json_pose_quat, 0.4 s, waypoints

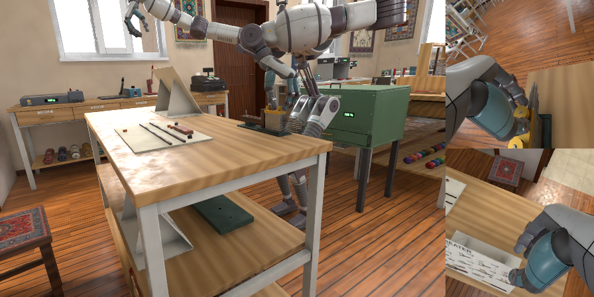R 853 -383 1299, -51 19 -84, 86 11 -50, 30, tips 21 33 153, 30 83 154, 6 83 154. L 571 569 924, 2 2 -100, 56 -83 0, 19, tips 21 -38 154, 34 -78 155, 9 -76 155. Camera 1108 1272 1034, -39 -88 -29, -91 42 -4
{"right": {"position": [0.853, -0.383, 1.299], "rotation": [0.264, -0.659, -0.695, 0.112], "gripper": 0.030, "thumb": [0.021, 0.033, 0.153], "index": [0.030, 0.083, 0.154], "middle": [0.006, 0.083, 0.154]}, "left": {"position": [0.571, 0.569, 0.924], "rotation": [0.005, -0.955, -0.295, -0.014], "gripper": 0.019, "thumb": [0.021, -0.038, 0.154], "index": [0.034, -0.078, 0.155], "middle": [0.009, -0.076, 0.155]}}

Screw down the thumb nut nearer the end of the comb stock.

{"right": {"gripper": 0.029}, "left": {"position": [0.571, 0.569, 0.923], "rotation": [0.003, -0.987, -0.158, -0.014], "gripper": 0.001, "thumb": [0.023, -0.056, 0.147], "index": [0.032, -0.066, 0.151], "middle": [0.009, -0.069, 0.151]}}
